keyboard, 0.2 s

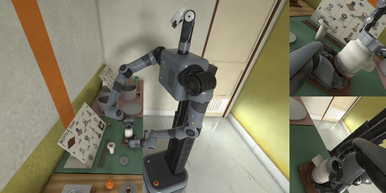R -95 770 745, 2 100 -2, 84 0 54, 47, tips 17 14 124, 26 78 125, 6 77 125, -13 42 57. L -93 888 736, -43 37 82, 85 -12 51, 35, tips 17 -12 124, 27 -82 125, 6 -45 64, -14 -43 57. Base. Camera 930, 2 54 84, 100 -4 0

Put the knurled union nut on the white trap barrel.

R> r4 x15 L> x15
